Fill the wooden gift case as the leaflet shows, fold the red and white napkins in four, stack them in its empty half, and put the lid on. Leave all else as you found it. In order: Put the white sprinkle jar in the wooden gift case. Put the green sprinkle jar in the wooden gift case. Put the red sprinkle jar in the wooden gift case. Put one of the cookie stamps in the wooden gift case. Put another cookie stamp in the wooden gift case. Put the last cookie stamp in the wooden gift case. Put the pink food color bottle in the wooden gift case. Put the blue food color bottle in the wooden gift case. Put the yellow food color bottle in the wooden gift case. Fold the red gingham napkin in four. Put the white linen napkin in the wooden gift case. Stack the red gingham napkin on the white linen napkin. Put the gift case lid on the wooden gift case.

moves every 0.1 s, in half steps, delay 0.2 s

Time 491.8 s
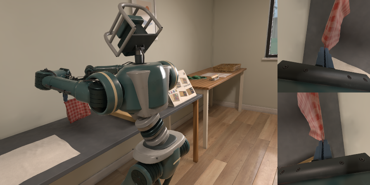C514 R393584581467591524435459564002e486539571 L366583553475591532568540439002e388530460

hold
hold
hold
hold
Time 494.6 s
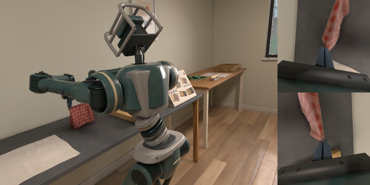C514 R404595571472594521433465566002e493543577 L377594543479593529570535438002e384533451

R532534470496500496500 L532534470496500496500
R531536471496500496500 L531538471495500494500
R531540471495500494500 L529538473495500494500
R529538473495498494500 L529538473496500496500
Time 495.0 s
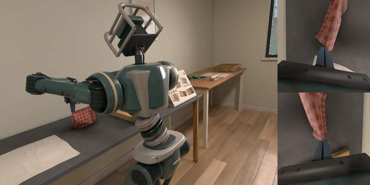C514 R411602564475595518432470567003e496546578 L384600536482595526571531436002e383534448

R529538473496498496500 L529538473496500496500
R530538474496500496500 L529540473495500494500
R532540473495500494500 L529540473495500494500
R529540473495500494500 L529540473496502496500
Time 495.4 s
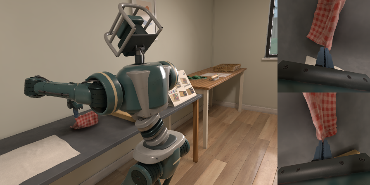C514 R417610558478597514431474567003e498550579 L390609530486596523572526435002e382537446

R529538473496500496500 L529540473496502496500
R529540473496500496500 L528542474496500496500
R528540474495500494500 L528542474495500494500
R528540474495500494500 L528542474495500494500
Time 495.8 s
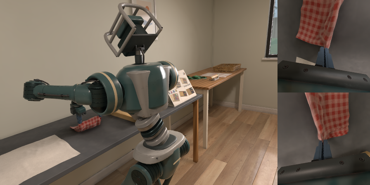C514 R423618553482598511430479568003e500554580 L396617524490597520572521434002e381541445

R525536477496500496500 L526538475496500496500e500514500
R523532478496500496500e506514500 L523536478496502496500e500510500
R519526482496500496500e503504500 L519528482496502496500
R515518486e503504500 L513520488497500497500
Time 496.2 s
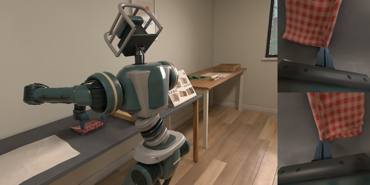C514 R429627547485599508429484569002e501559580 L402626519493598516573516433002e381544444

R509512492 L507512493
R503504497499500499500 L503504497
hold
hold
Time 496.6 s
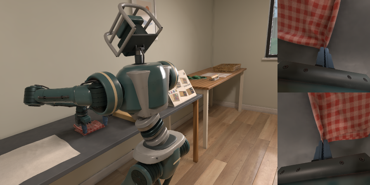C514 R431630545486599506429486569002e501559580 L404630517495599515573514433002e381546444

hold
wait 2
R500502500 L500502500499500499500
R501504499499500499500 L500504497
R503506497497498497500 L502508496497500497500
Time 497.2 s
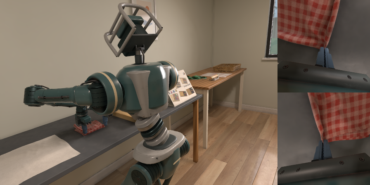C514 R431630545487599506429487569002e501560580 L405630517495599515573514433002e381546444

R504508496 L502510496496500498500
R503508497497500497500 L503508497496500498500
R504508499 L503506497
hold
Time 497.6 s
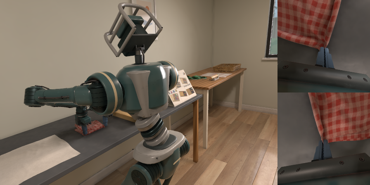C514 R432631544488599504428489569002e501560580 L405631516496599513573511432002e381546445

hold
L500502500499500499500
hold
hold
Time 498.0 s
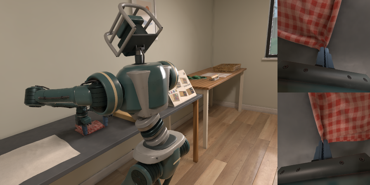C514 R432631544488599503428489569003e501560580 L405631516497599512573511432002e381547445

R501506501501500499510 L500500500500500500510
R501504501501500499516 L500500500500500500517
R501502501 L499498501
R499496501500500500514 L499498501500500500514
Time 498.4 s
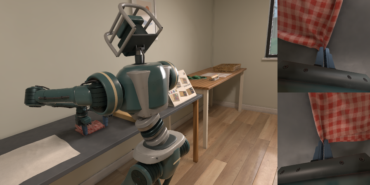C514 R432631544489599504428489569018e501560579 L405631516497599512573510432018e381547445

L499496501
R500496500
L500498500
hold
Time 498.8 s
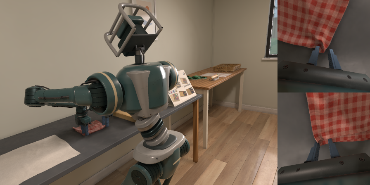C514 R432631544489599504428489569028e501560580 L405631516497599512573510432028e381546445

hold
hold
R501478501499500499504 L500478497499502499504
R506454503497500497509 L500454494497502497509
R514436509496506496500 L493436487496508496500
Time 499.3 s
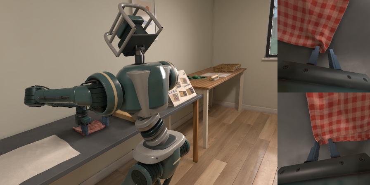C514 R432629544489599503428490569032e501559580 L405629516497599511573510432032e381546444

R525430515496514493503 L485432476494514497503
R536434524495524491500 L476434465493524498500
R545440527497530491503 L469442458490530501503
R547448530497530491500 L467450457490532501500e500470462
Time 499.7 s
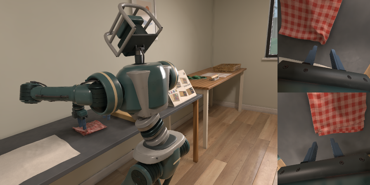C514 R437615547493600501435495576040e506553583 L402615511500600508565506425040e380539437

R543454528497528491500 L469454458490530501500
R536462524499524493500 L476462465493524501500
R525474515499518496500 L482474475494518500500
R514486509 L490486487
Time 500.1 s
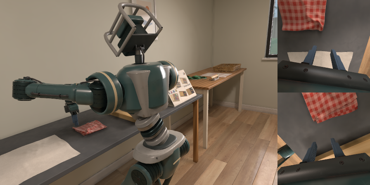C514 R446605553499600500451499587043e514548586 L396606503500600502548501412043e380534429

L496494496
R500500500
hold
hold
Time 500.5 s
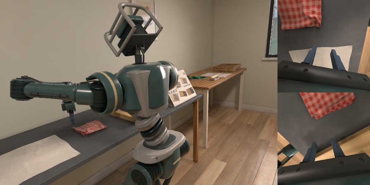C514 R448603554500600500455500589043e516547587 L394604501500600500544500410043e380533428

hold
B500501500
B500504500
B500509500
B501515500
B501520500
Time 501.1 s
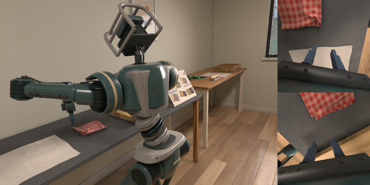C514 R447603553499600500455500589043e514547585 L394604500500600500545500410043e379533427

B501524500
B501527499
B502531499
B502534500
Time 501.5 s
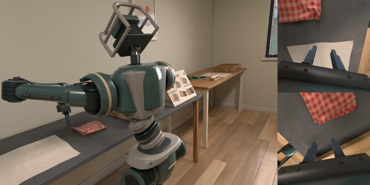C514 R441603547500600500455500589043e507547579 L388604494500600500545500410043e372533420

B502536500
B501538500
B501538499
B502538499
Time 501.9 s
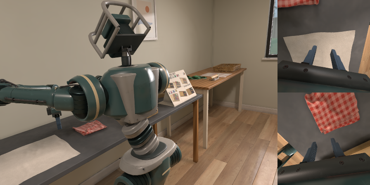C514 R431603537500600500455500589043e497547568 L377604484500600500544500410043e361533410

B502538500
B502536500
B501534500
B501531499
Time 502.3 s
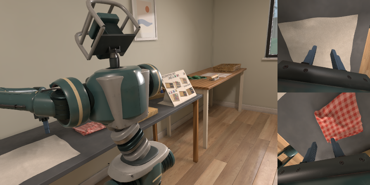C514 R417603524500600500455500589043e485547557 L364604472501600500544500410043e350533399

B501528500
B502524500
B501521500
B501516499
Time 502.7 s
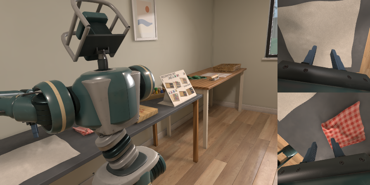C514 R410603517500600500455500589043e477547549 L356604464500600500544500410043e341533390

B500511500
B500506500
hold
hold
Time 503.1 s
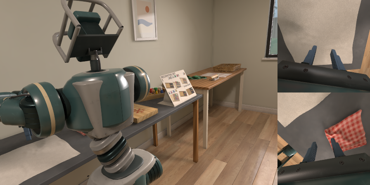C514 R405603513500600500455500589043e473547545 L352604460501600500544500410043e337533387

hold
R495504480500508500500 L491504508500508500500
R490508457500518500500 L483508514501516501500
R483512439500528500500 L475510521501522501500
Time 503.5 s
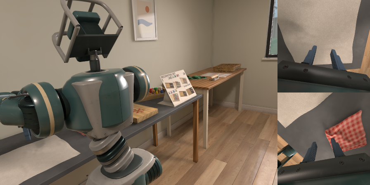C514 R405603512500600500456500590043e472547545 L352604460500600500544500410043e337533388

R482514429500532500500 L471512525501528504500
R482514423500534500500 L468512530501530504500
R481514422500534500500 L468514530501530504500
R479516420500536500500 L468514530501530504500
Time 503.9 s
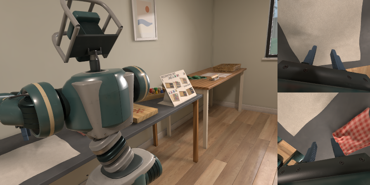C514 R401606497500600500478500598043e462549541 L345606466498600501524502403043e337535392

R479516420500536500500 L468512528503530503500
R479516420499536499500 L468512528503530503500
R481514422499534499500 L468514528501530504500
R479516423500534500500 L470516529501532504500
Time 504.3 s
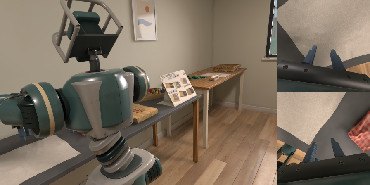C514 R398609482500600500500500600043e449552534 L339609471497600503505503400043e337537396

R476518429501534501500 L471518530501530504500
R473520434499534501500 L472520532501532504500
R470522443499532501500 L474524533501534504500
R469524447500530500500 L475526535500534506500
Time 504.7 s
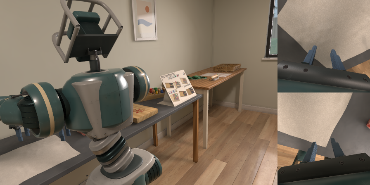C514 R393613466500600501525499597043e438556524 L333612477495600504482504402043e338540402

R469524447500530500500 L477526533500534506500
R467526448499530501500 L478528535500534506500
R467524448499530501500 L478528535503536506500
R469524447500528500500 L478528535503536506500
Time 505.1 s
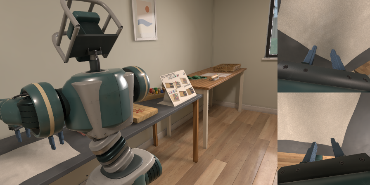C514 R386618455500600500547500589043e430560513 L328618484493600506458502409043e339544410

R467524448500528500500 L477526533500534506500
R471526453500528500500 L479526531500530506500
R477526464500524503500 L484526524501526504500
R486532477500514503500 L488532514500516503500
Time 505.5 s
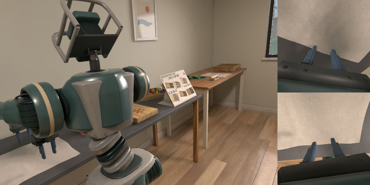C514 R379623444501600500564500577043e424563502 L323624492491599508437501423043e342549417

R492536488 L494536508
R499526496 L498526504
R500510500
L500500500
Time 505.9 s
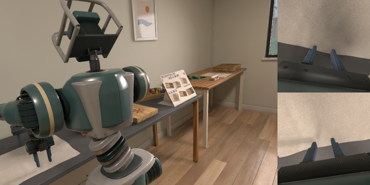C514 R377630440500600500571500571043e423567497 L321630495490599509429500429043e344553420

hold
L500502500
R499502499 L500504500500502500500
R497506500 L499508499
R500512500 L499512499
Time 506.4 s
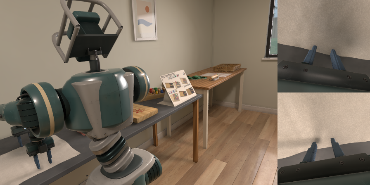C514 R377631440500600500571500571043e423567497 L321631495490599509430500429043e344553420

R500514500 L500514500
R500512500 L500512500
R500508500 L500510500
hold
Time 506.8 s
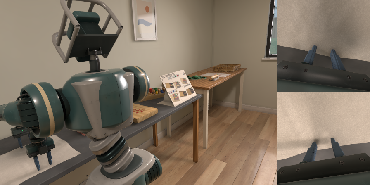C514 R376633440500600500571500571043e424568497 L321633495490599509429500430043e344555420

R500504500
hold
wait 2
R500502500499500499492 L499504499500500500492
hold
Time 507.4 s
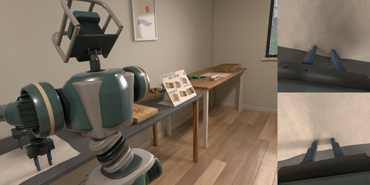C514 R376633439500600500571500571043e424568497 L321634495490599510429500430043e344555420

R500502500500500500500
hold
hold
R500502500500500500490 L500504500500500500490
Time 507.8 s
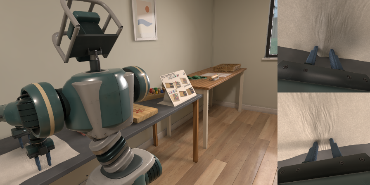C514 R376633440500600500571500571035e424568497 L321634495490599510429500430035e344555420

R500502500500500500490
R500502500500500500490
hold
L500504497499498501492
